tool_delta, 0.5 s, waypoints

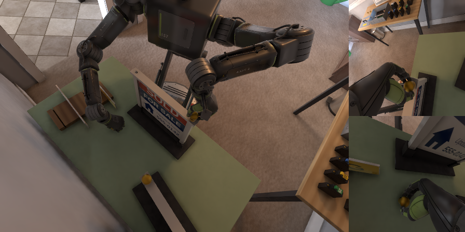R -240 926 367, -33 94 -8, 91 34 23, 23, tips 15 26 124, 24 64 126, 6 64 125, -9 40 60, -21 39 54. L 132 580 286, -35 94 0, -93 -35 -7, 24, tips 15 -24 124, 24 -63 126, 7 -62 126, -10 -41 60, -22 -40 54. Base. Camera 961, 9 90 43, 100 -10 0

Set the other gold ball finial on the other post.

R497494461500495486485t501507498i499495498m499496499r499502497l500501498 L500500501500500500485t501491499i500503499m500503499r499500500l501499499 B500500500
